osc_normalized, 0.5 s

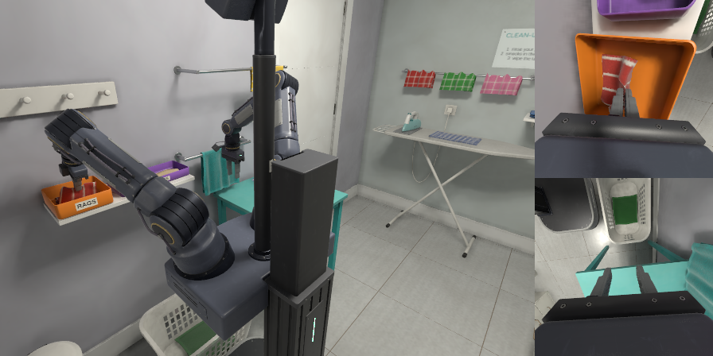R 471 -309 252, 0 0 -100, 100 -2 0, 44. L 696 266 304, 36 0 -93, -93 -1 -36, 3. Base. Camera -529 514 796, 63 -66 -40, -72 -69 1

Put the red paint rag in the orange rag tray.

[0.000, 0.000, 0.000, 0.000, 0.000, 0.000, 0.20, -0.142, -0.002, -0.151, 0.000, 0.183, 0.002, 0.93, 0.000, 0.000, 0.000]
